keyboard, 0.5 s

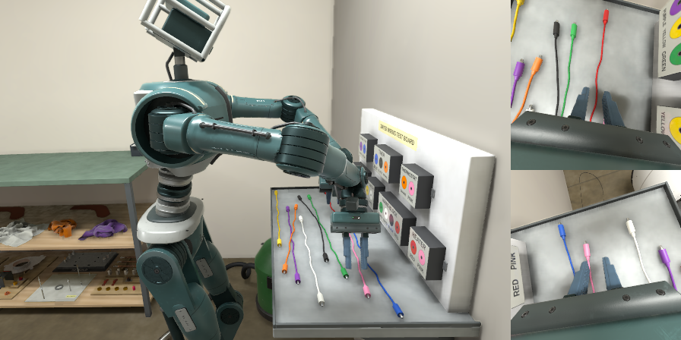R 221 454 703, -6 86 -51, -100 -2 9, 25. L 258 455 1107, 5 85 52, 100 0 -9, 25. Base. Camera 507, -1 29 96, 100 4 0

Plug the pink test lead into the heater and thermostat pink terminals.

R> d14 f3 s27 e2 L> d25 f3 s32 e2
